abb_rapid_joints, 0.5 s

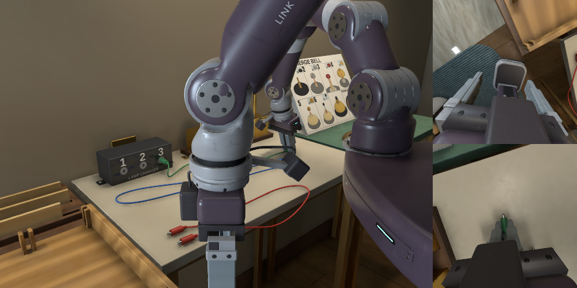R joints 69 35 27 90 -40 27 110, 162 -626 16, -25 -19 -95, -60 80 0, 13. L joints -9 13 16 117 1 34 8, 394 122 138, 0 0 -100, 0 -100 0, 94. Torso joints 660. Base. Camera 395 483 434, 1 -94 -34, -100 -1 -1
T_ROB_R: MoveAbsJ [69.3,35.1,26.8,90.1,-39.7,27.2,109.8], vmax, fine, tool0;
T_ROB_R: g_MoveTo 12.7;
T_ROB_L: MoveAbsJ [-8.7,12.6,15.6,117.1,1.4,33.9,7.5], vmax, fine, tool0;
T_ROB_L: g_MoveTo 94.0;
Set_torso [659.7];
Set_base [0.0,0.0,0.0];

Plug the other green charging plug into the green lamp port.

T_ROB_R: MoveAbsJ [68.4,31.9,24.9,92.8,-36.4,28.7,104.2], vmax, fine, tool0;
T_ROB_R: g_MoveTo 0.4;
T_ROB_L: MoveAbsJ [-8.6,12.6,15.6,117.2,1.4,33.8,7.5], vmax, fine, tool0;
Set_base [0.1,0.0,0.0];
